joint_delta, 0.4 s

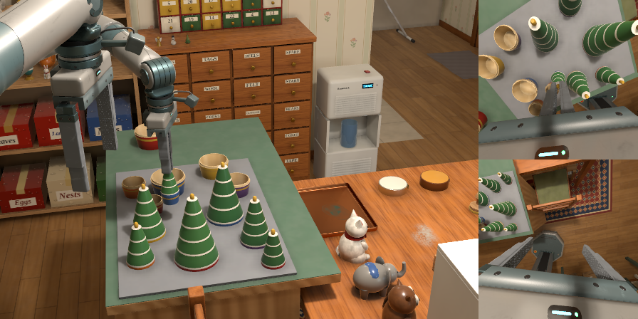R joints 118 31 -88 106 -62 99 -102, 510 -111 480, 0 0 -100, 0 -100 0, 128. L joints 92 77 -102 121 84 -80 45, 464 439 169, 1 0 -100, 0 -100 0, 8. Torso joints 833. Base. Camera 874 -953 947, -14 87 -47, 99 14 -3

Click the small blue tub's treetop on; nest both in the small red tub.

R499500500499499500499500 L485592501556482500466492 B500500500
